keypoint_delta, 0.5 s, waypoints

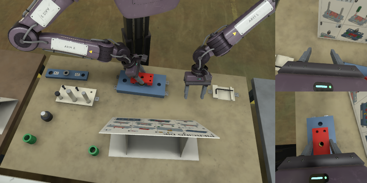R 20 814 515, 47 88 -7, -15 0 -99, 56. L 264 787 388, -1 87 -49, -100 0 1, 66. Base. Camera 902, 0 89 47, 100 1 0

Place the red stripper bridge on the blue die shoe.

R499504498498499492502499512
